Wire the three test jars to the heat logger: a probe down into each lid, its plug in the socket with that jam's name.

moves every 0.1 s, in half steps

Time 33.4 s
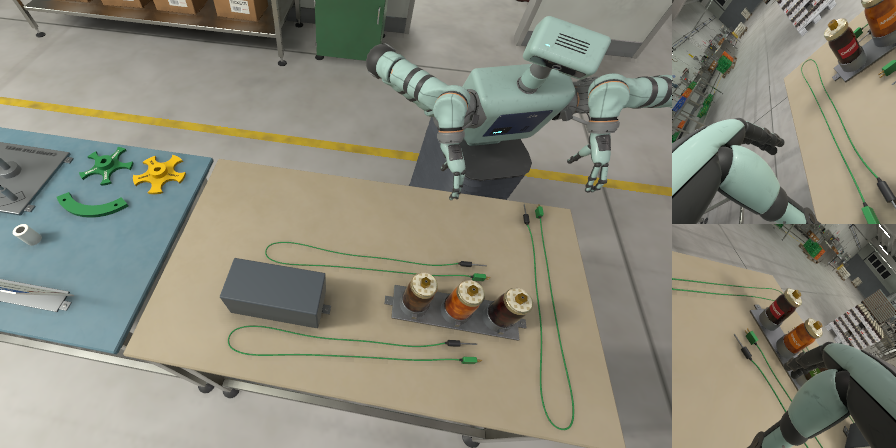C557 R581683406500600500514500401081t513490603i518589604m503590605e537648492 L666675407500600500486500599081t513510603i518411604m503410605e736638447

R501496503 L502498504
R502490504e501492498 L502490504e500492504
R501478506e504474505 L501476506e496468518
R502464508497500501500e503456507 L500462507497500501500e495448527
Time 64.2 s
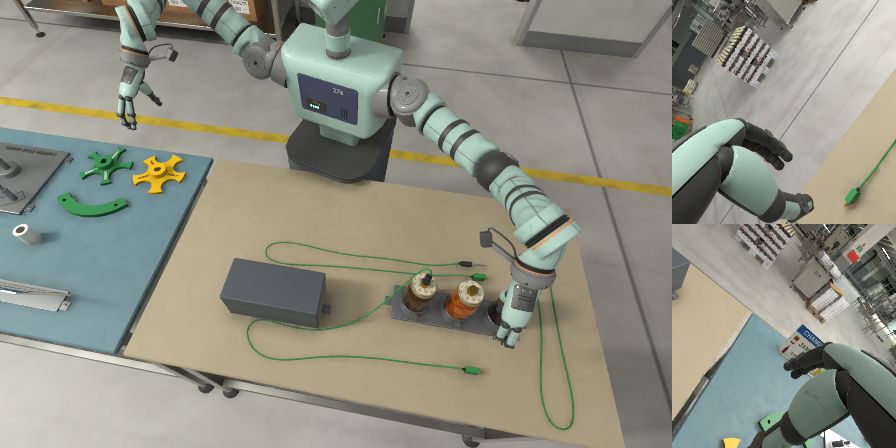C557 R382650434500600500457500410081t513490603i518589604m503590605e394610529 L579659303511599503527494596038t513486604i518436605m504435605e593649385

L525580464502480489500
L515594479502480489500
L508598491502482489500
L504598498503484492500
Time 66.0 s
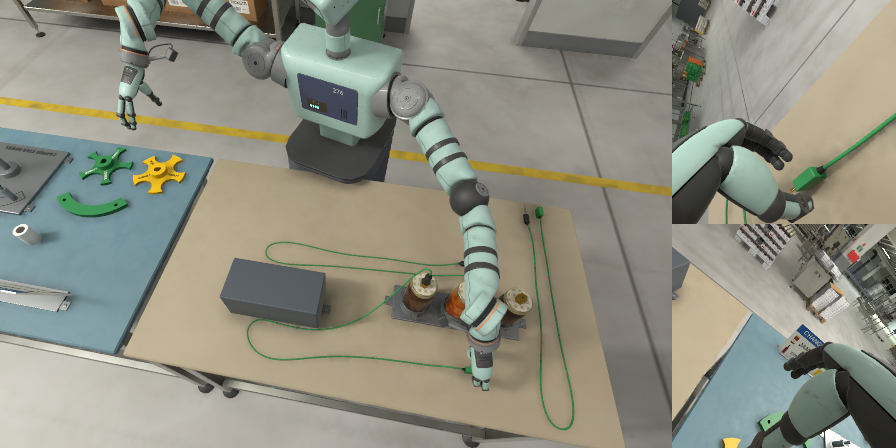C557 R382650434500600500457500410081t513490603i518589604m503590605e394610529 L584717295521596516493486599038t513486604i518436605m504435605e586671384

L500526514
L500518514
L502508515
L503500518
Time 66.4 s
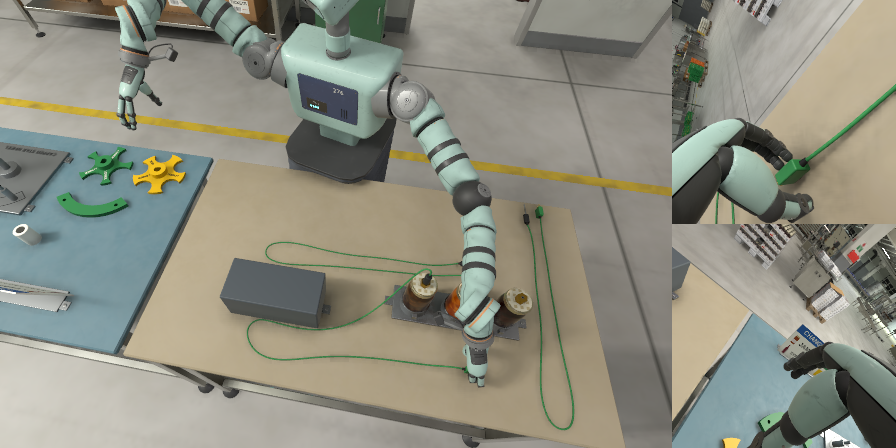C557 R382650434500600500457500410081t513490603i518589604m503590605e394610529 L585722297522596515493487599038t513486604i518436605m504435605e589674386

L503496518
L503496518
hold
hold
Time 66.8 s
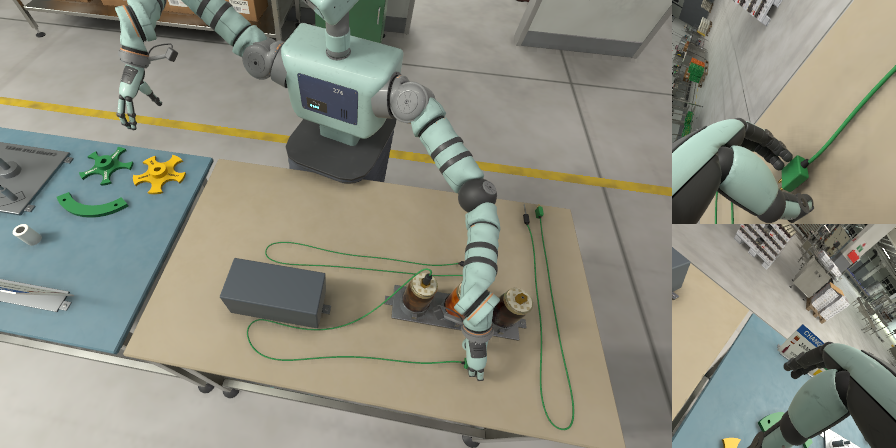C557 R382650434500600500457500410081t513490603i518589604m503590605e394610529 L585722300522596515493487599038t513486604i518436605m504435605e593674389

hold
hold
L500504496
L502510489502498501500
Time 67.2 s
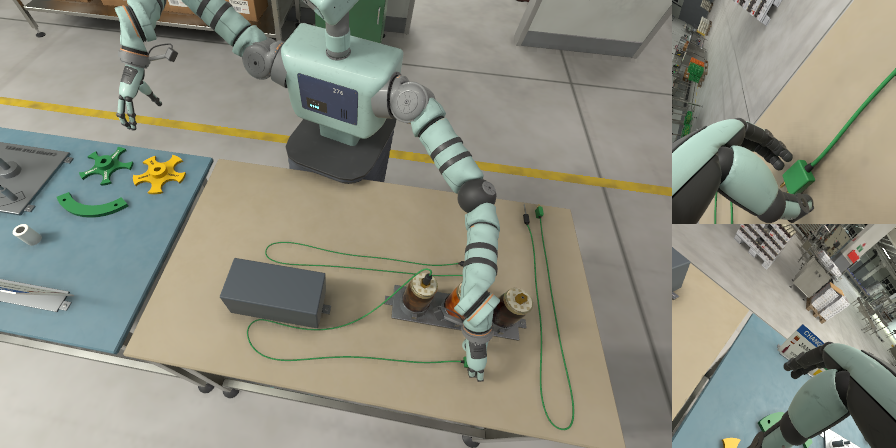C557 R382650434500600500457500410081t513490603i518589604m503590605e394610529 L585722300522596515493486599038t513486604i518436605m504435605e592675388

L500512493
L498512499
hold
hold
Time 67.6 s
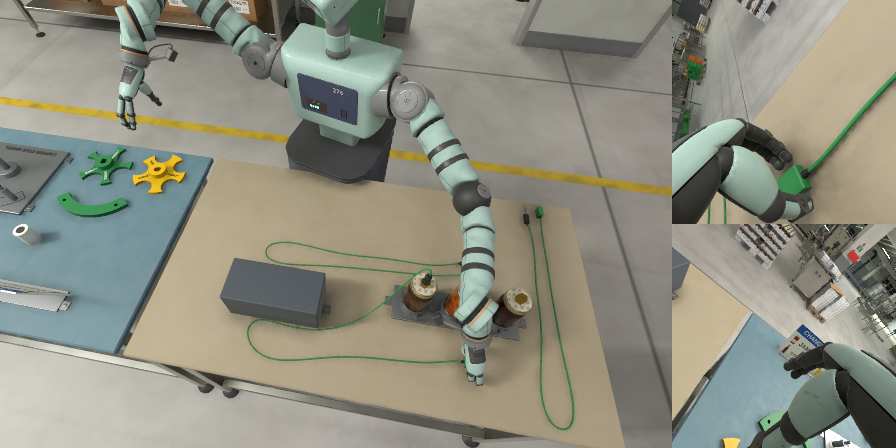C557 R382650434500600500457500410081t513490603i518589604m503590605e394610529 L585725298521596516492486599038t513486604i517436605m504435605e589675387

hold
hold
Lt500497500i501502500m500502500
Lt500495500i501505500m500505500
Lt500495500
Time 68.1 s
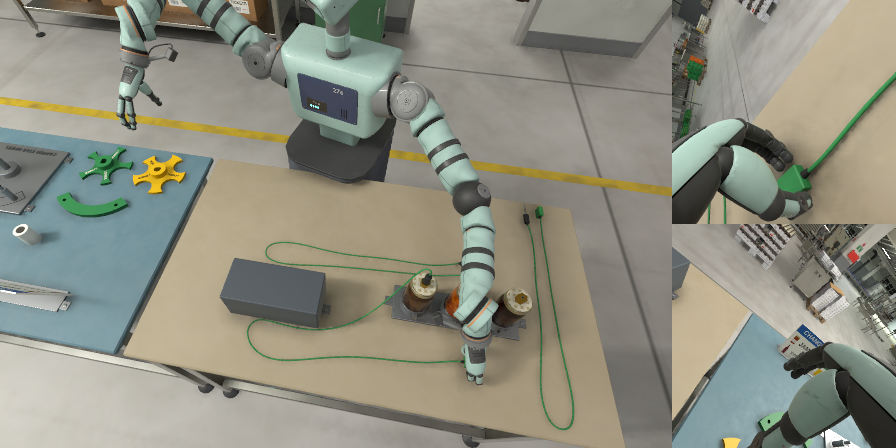C557 R382650434500600500457500410081t513490603i518589604m503590605e394610529 L585725298521597515492486599032t513483604i518439605m504438605e589675387

Lt500496500i500504500m500505500
Lt500496500i500504500m500505500
Lt500496500i500504500m500505500
Lt500499500i500504500m500505500
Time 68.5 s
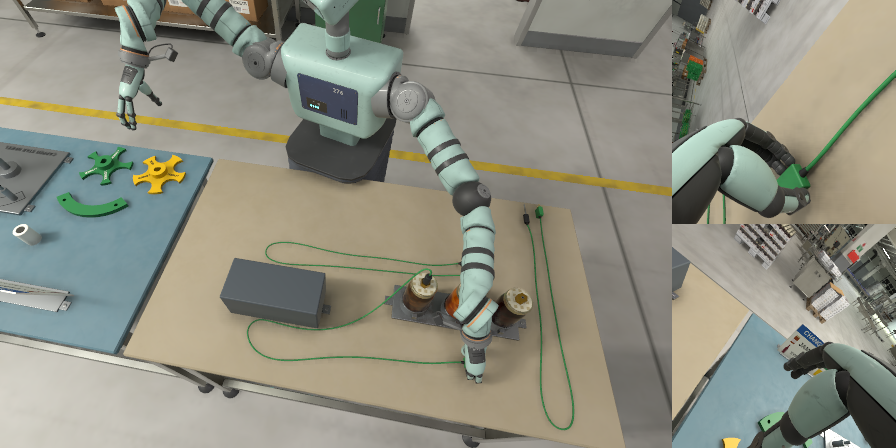C557 R382650434500600500457500410081t513490603i518589604m503590605e394610529 L585725298521596516492486599024t513480605i518443605m504443605e589675387

Lt500501500i500504500m500499500
Li500504500
Li500504500
Lt501489498i500504499m500505499
Lt502478494i499510497m500509498
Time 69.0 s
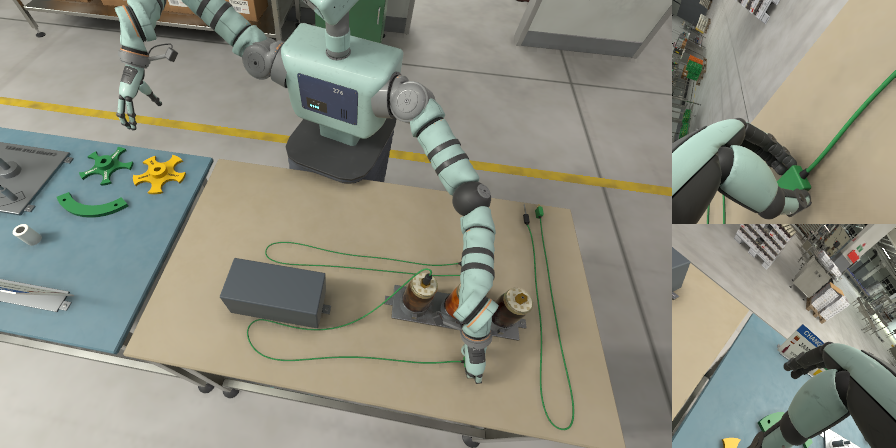C557 R382650434500600500457500410081t513490603i518589604m503590605e394610529 L585725298521596516492486599024t513481605i518446605m504443605e589675387

L501494503t503471490i499515494m500511497
L501476503
L501450503t502473490i499518493m500510496
L496426502500506500500m500509497
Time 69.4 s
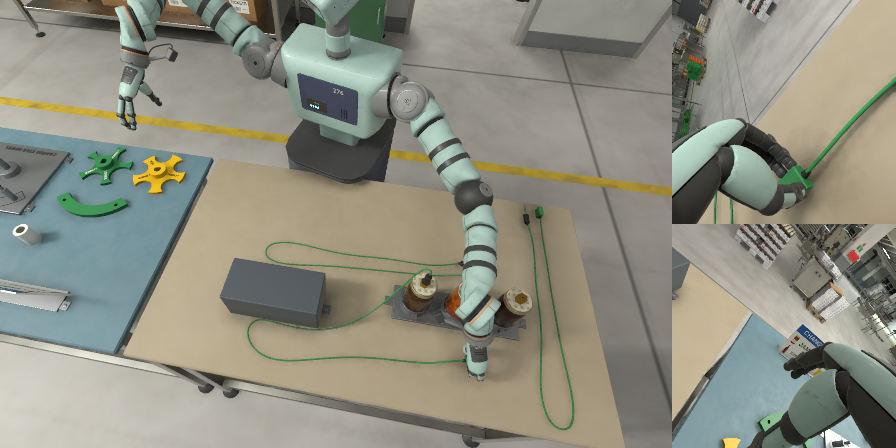C557 R382650434500600500457500410081t513490603i518589604m503590605e394610529 L585722298521596516492486599015t513475604i517448605m503447605e591673387

L492410505500512500500t503476490
L490402505500518500500
L484398507500524500500
L479396508500526500500
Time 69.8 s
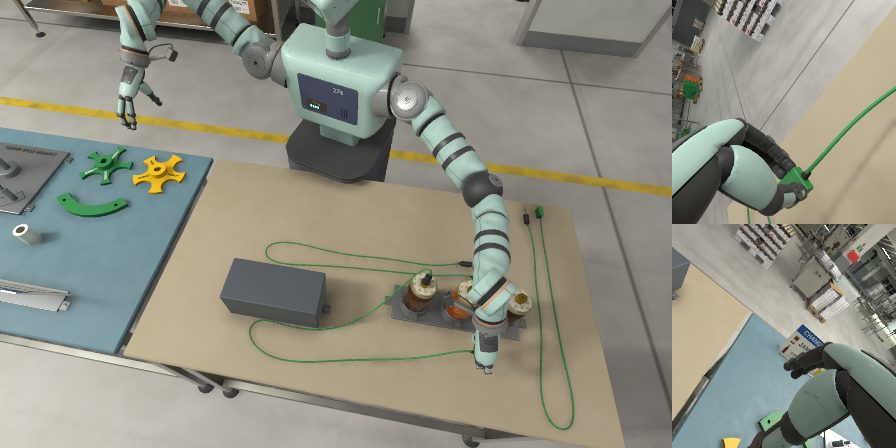C557 R382650434500600500457500410081t513490603i518589604m503590605e394610529 L582699299523596512506486599014t512475604i516450604m503448605e593666387

L473400509501528503500
L456412515501530503500
L437426522500532500500e494472494
L422450531500532500500
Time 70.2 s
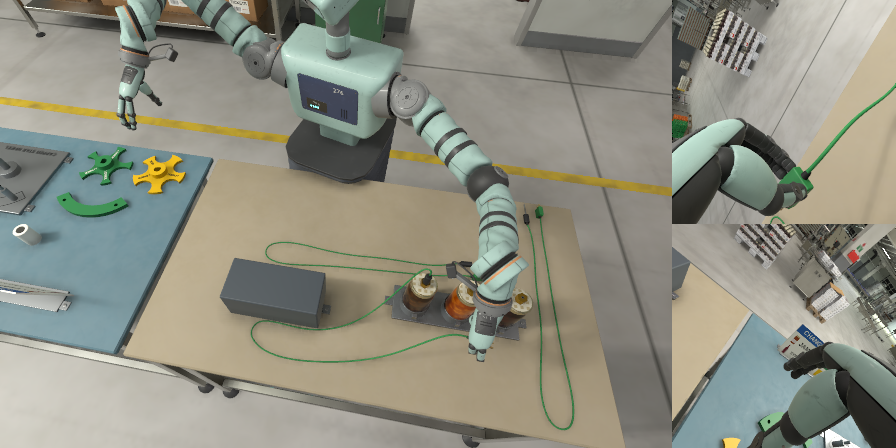C557 R382650434500600500457500410081t513490603i518589604m503590605e394610529 L575682301525597507526486596014t513475604i516450604m503448605e593658385

L410472536502530501500
L404488537502526501500
L402496536502526501500
L404500537502526501500
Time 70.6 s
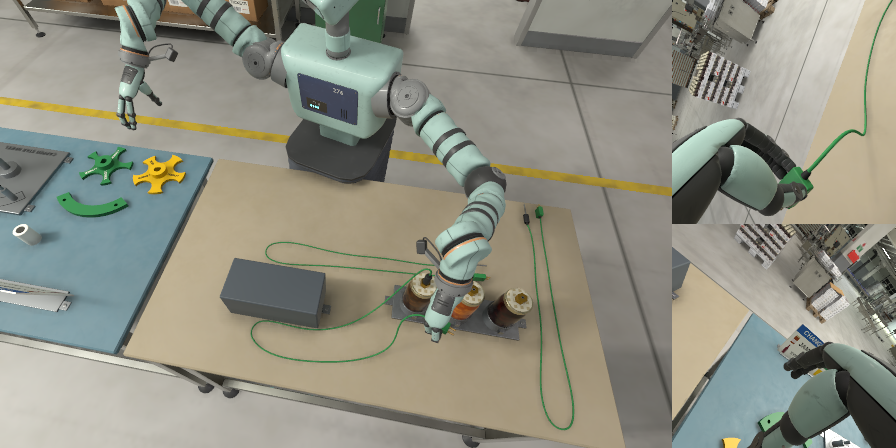C557 R382650434500600500457500410081t513490603i518589604m503590605e394610529 L555677308526596502546486588014t513475604i516450604m503448605e590659384

L403500539501526503500
L406498545501526503500
L412498554502528501500
L425498567502528501500
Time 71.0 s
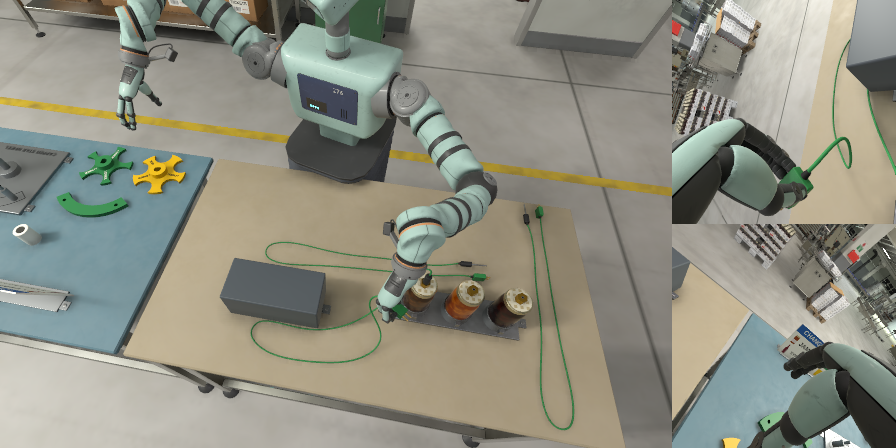C557 R382650434500600500457500410081t513490603i518589604m503590605e394610529 L534677317526597497563486576014t513475604i516450604m503448605e586661382

L436498580501530503500
L455498592501528503500
L468500598502526501500e521506511
L471502600502528501500e517508511
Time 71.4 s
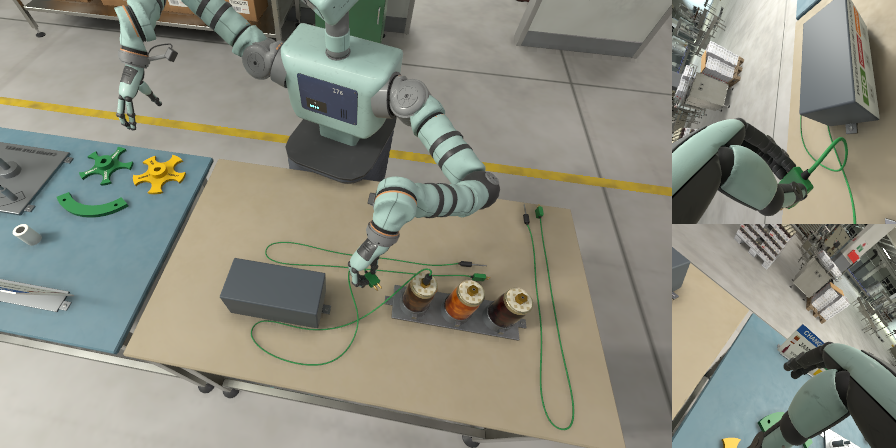C557 R382650434500600500457500410081t513490603i518589604m503590605e394610529 L520677338524597490580486559014t513475604i516450604m503448605e589662383

L469510599503528502500e514510508
L463518593504526500500e501514503
L454526585503528499500
L444536576502528501500
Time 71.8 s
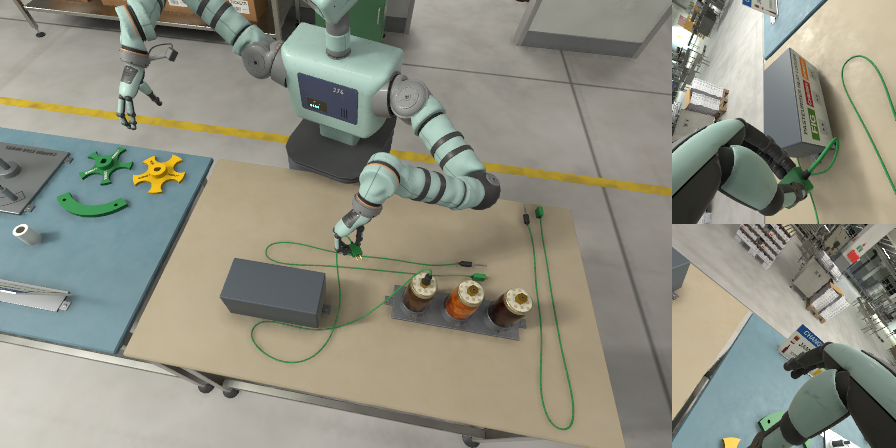C557 R382650434500600500457500410081t513490603i518589604m503590605e394610529 L511681358522597485591486540014t513475604i516450604m503448605e589664384

L439546568502526501500
L440554562502526501500
L445564555502526501500e455564500
L454574547502526501500e460576511
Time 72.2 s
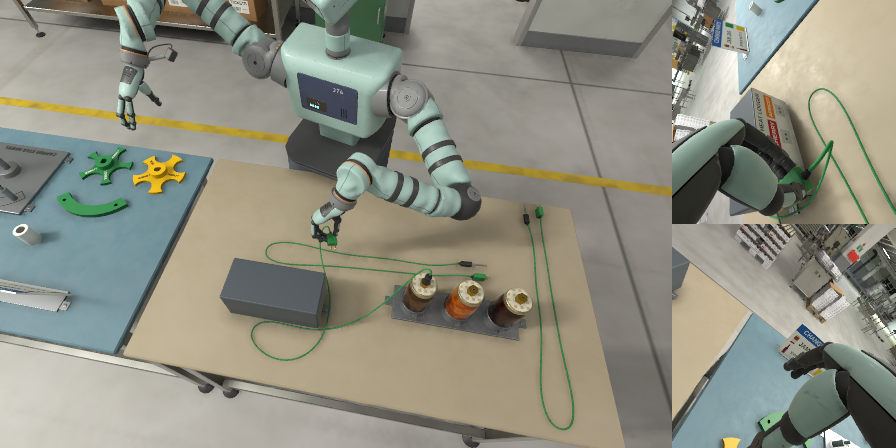C557 R382650434500600500457500410081t513490603i518589604m503590605e394610529 L499692370519597482596486523014t513475604i516450604m503448605e580675383

L463580533502528501500e470576521
L470580510502530501500e477572526
L476574485500528500500e481562526
L484558464500524500500e483542520
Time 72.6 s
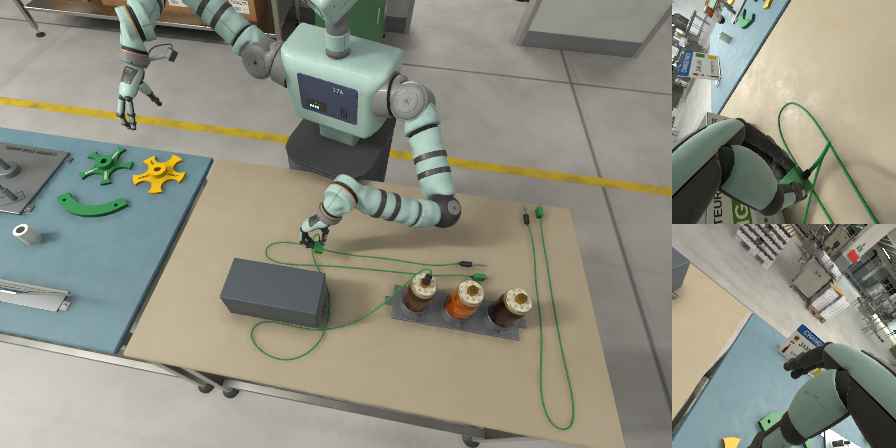C557 R382650434500600500457500410081t513490603i518589604m503590605e394610529 L490712374514597479599485499014t513475604i516450604m503448605e575690388

L490538451499518502500e484524511
L495522455499510502500
L498508468
L498498485
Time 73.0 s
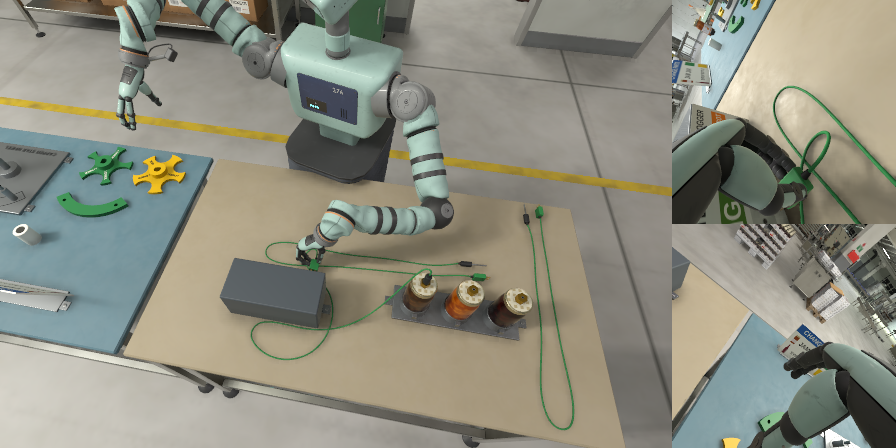C557 R382650434500600500457500410081t513490603i518589604m503590605e394610529 L488718365512597479598486490014t513475604i516450604m503448605e572694389

hold
hold
hold
hold
hold
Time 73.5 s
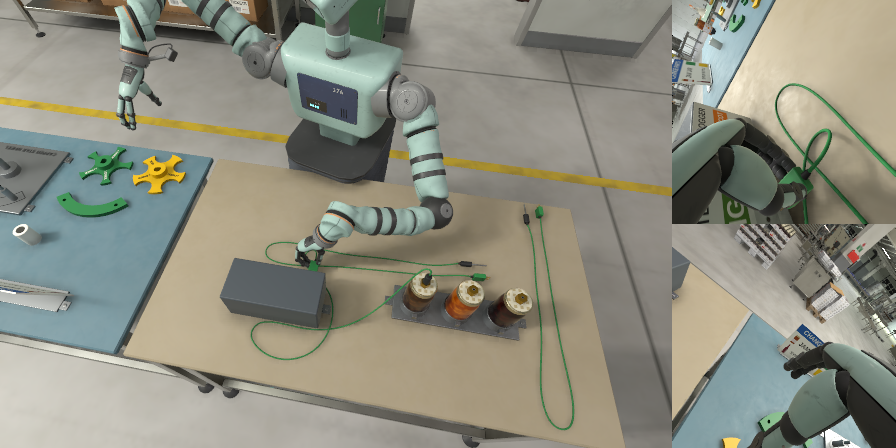C557 R382650434500600500457500410081t513490603i518589604m503590605e394610529 L488718364512597478599486490014t513475604i516450604m503448605e572693389

L504498500
L506498499
hold
L502496501
hold
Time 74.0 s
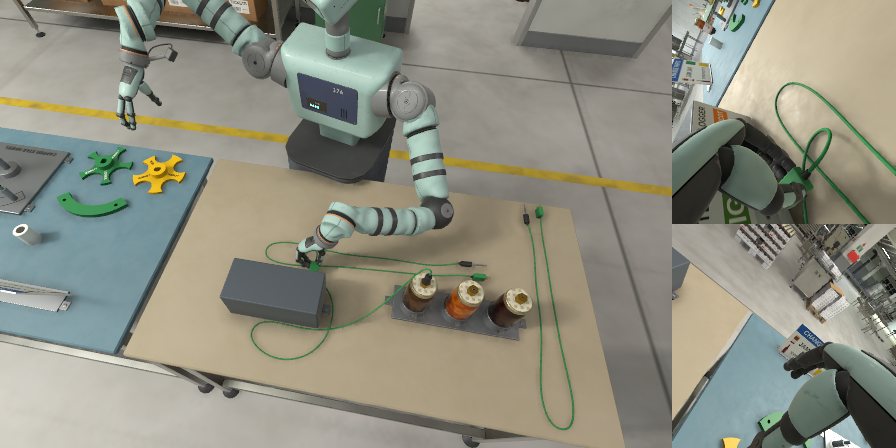C557 R382650434500600500457500410081t513490603i518589604m503590605e394610529 L488718364512597478599486490014t513475604i516450604m503448605e572693389

hold
L500498500499500497500
L498496496501500491500
L495496492501498487500
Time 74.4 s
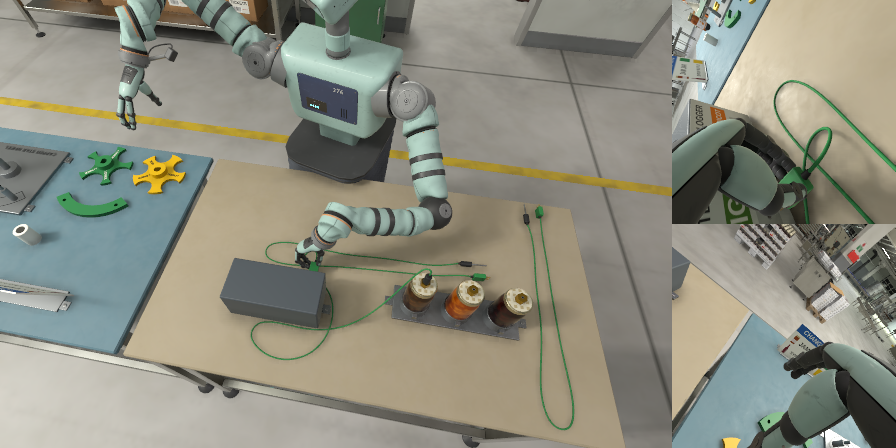C557 R382650434500600500457500410081t513490603i518589604m503590605e394610529 L488718363515596478598483490014t513475604i516450604m503448605e570692388

L494496491501498487500
L494494491500498488500
L496494491501500491500
L498496492501500494500
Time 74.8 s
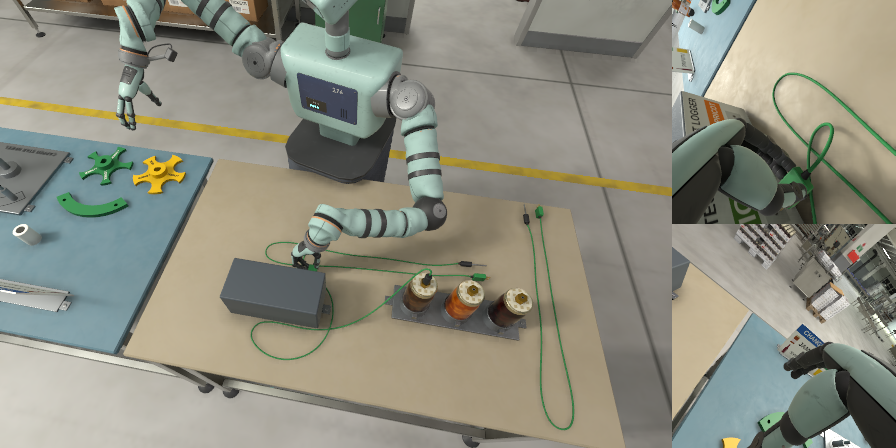C557 R382650434500600500457500410081t513490603i518589604m503590605e394610529 L487718361524595479596474491014t513475604i516450604m503448605e566688385

L500496493
L501496491
L501496491
L501498491
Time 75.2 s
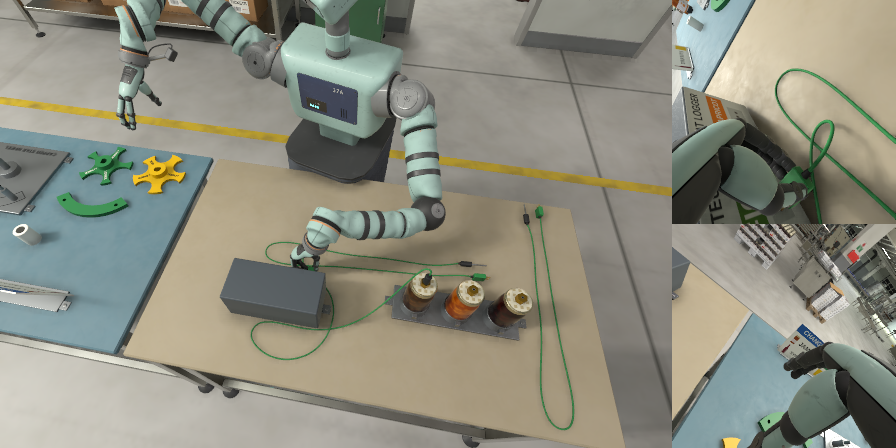C557 R382650434500600500457500410081t513490603i518589604m503590605e394610529 L486717359525595480596473491014t514475604i516449604m503448605e564688384

L500498488
L502498485
L503498483
L504498482
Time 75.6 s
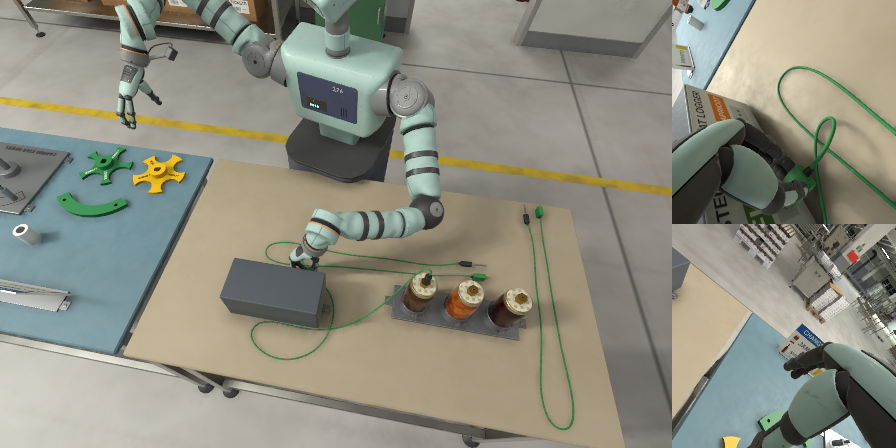C557 R382650435500600500457500410081t513490603i518589604m503590605e394610529 L486717357525595480596472491014t515475604i516449604m503448605e563687384

L505500480
L505500484
hold
hold
hold
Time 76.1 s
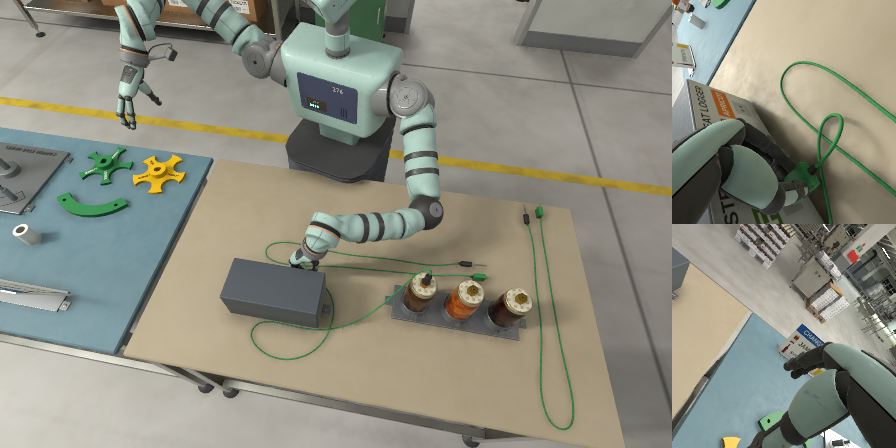C557 R382650434500600500457500410081t513490603i518589604m503590605e394610529 L486717355525595480596473491014t516475604i516450604m503448605e563687384

hold
L507500500t499478491i501511496m501505497
L507500504t498491497i501501499m501498499
L507500507498500503500t498506500i501489501m500490500
L510500514497502508500t498511500i501485501m500487501
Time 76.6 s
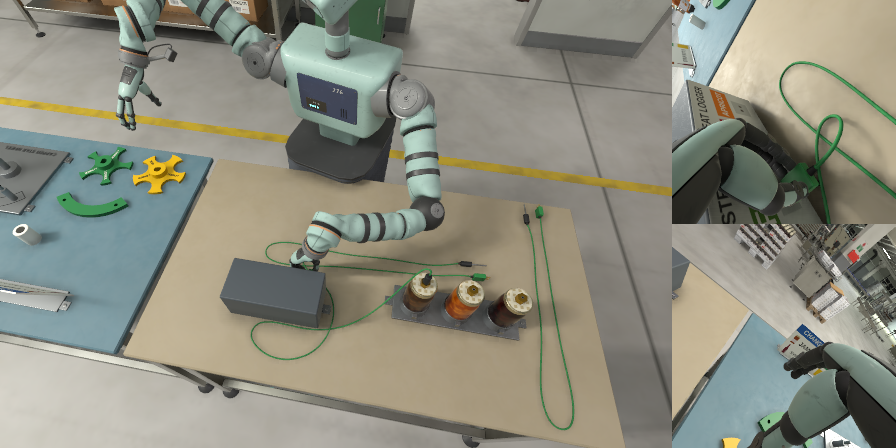C557 R382650434500600500457500410081t513490603i518589604m503590605e394610529 L486717356524595479596474492016t514475604i517447604m504445604e564687384

L514504530496508521500t498514501i501485501m500489501
L520506543493512534500t499513501i501493501e560556547
L530504540492512535500t500506500i500498500m500498500
L534502528494510529500t501500500
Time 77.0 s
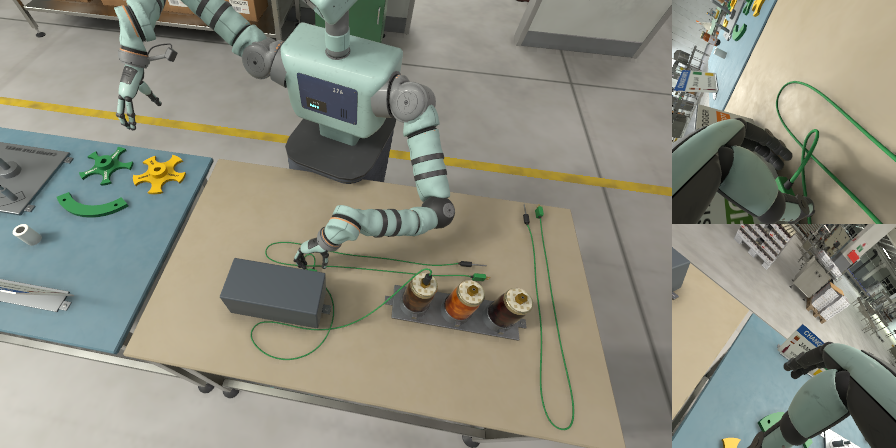C557 R382650434500600500457500410081t513490603i518589604m503590605e394610529 L490719363502597474599493485042t512489605i518434605m504435605e576697393

L533502511
L527500498500502504500t500498500
L515498495
hold
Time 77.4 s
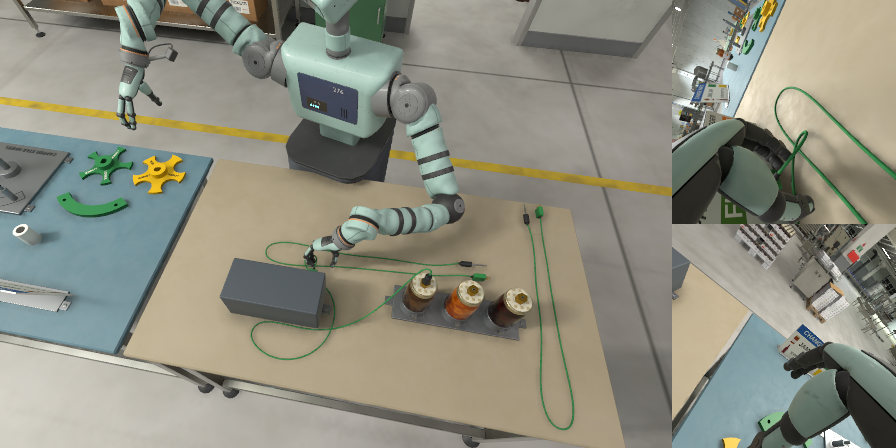C557 R382650434500600500457500410081t513490603i518589604m503590605e393610529 L495719364495596473598500482040t513487604i518435605m503434605e583699397

Lm500501500
hold
hold
L501498498
L500498493m500502500
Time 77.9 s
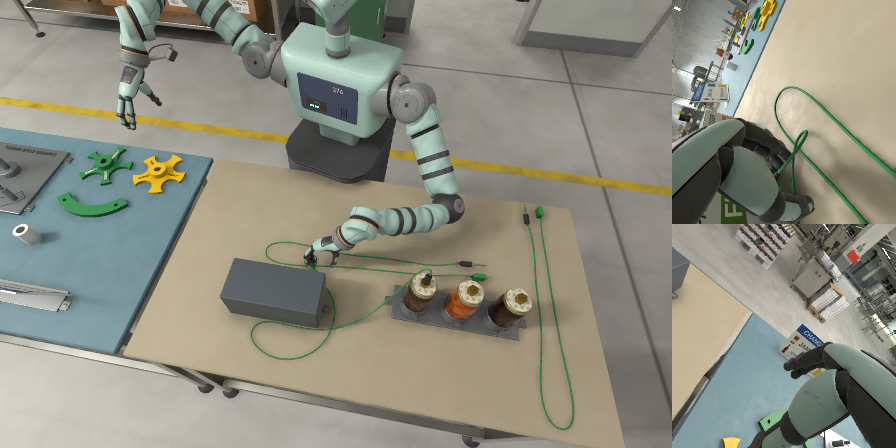C557 R382650434500600500457500410081t513490603i518589604m503590605e394610529 L495719364495596473598500482040t513487604i518435605m504434605e583699397

L500498488
L500498486
L500498486
L501498484
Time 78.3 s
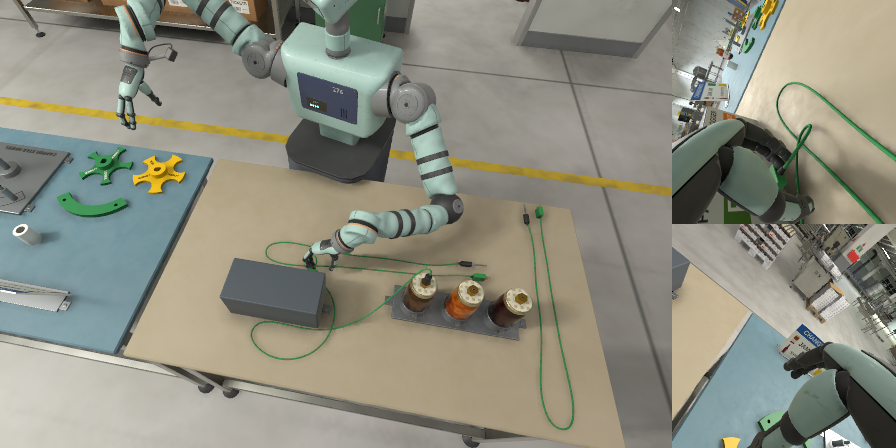C557 R382650434500600500457500410081t513490603i518589604m503590605e394610529 L494719361495596473598500482040t513487604i518435605m505435605e581698396

L502498482
L503500480
L502500478
L502500478i500501500m496503500
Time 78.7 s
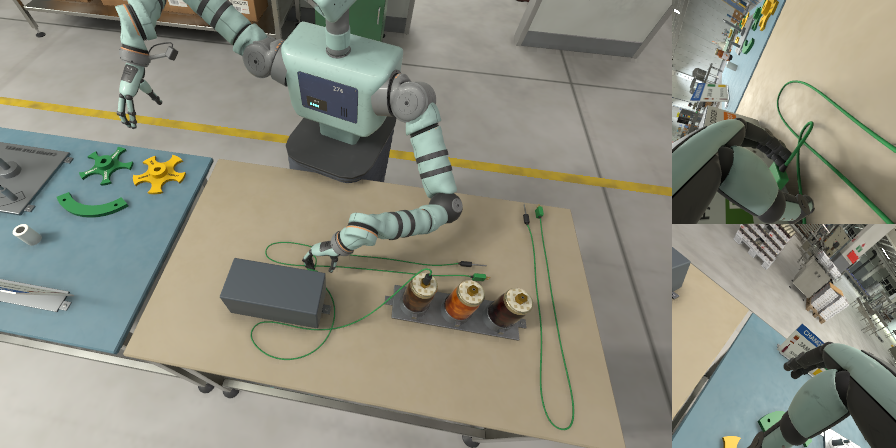C557 R382650435500600499457500410081t513490603i518589604m503590605e393610529 L494719360495596473598500481040t513487604i518434605m508434605e580698395

L502500478m495503500
L503500476m494504500
Lm493504500
Li499502500
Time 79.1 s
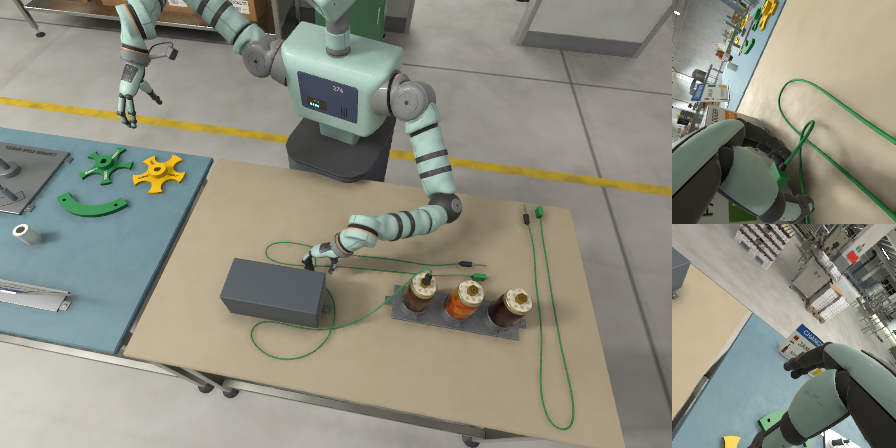C557 R382650435500600499457500410081t513490603i518589604m503590605e394610529 L494719359494596474598500480041t513487604i518434605m507433605e580698395

Lm493506500
Li499503500
L505502484t500497500m494502500
L504502505t500496500i500503500m496502500
